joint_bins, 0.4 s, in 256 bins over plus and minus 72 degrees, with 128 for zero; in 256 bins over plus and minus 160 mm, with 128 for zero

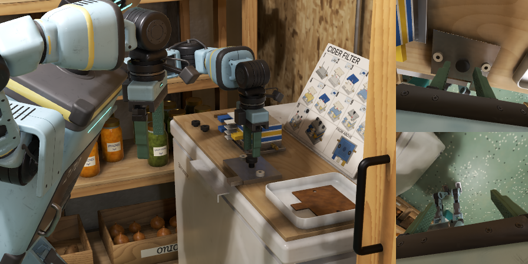R joints 19 136 42 118 -39 87 -131, 355 -247 302, 0 0 -100, 0 -100 0, 110. L joints 120 54 -87 108 92 -94 82, 492 276 76, -1 1 -100, 48 -88 -1, 46. Torso joints 377. Base. Camera 648 -1357 748, -17 92 -35, 98 17 -3

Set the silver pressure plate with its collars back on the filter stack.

128 128 128 128 128 128 128 255 127 127 128 128 127 128 129 100 128 128 128 128
